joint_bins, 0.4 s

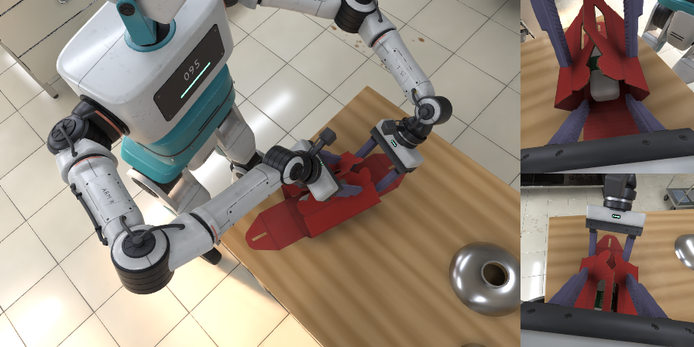R joints 104 23 -112 107 -100 39 30, 476 64 115, 28 50 -82, 88 -48 1, 80. L joints 70 30 -79 61 -65 83 -94, 499 103 22, -31 -56 -77, -88 48 0, 78. Torso joints 373. Base. Camera 633 -328 1063, -32 28 -91, 82 56 -12

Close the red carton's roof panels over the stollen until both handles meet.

118 127 124 127 112 122 135 123 129 129 128 129 127 127 128 155 128 128 128 128
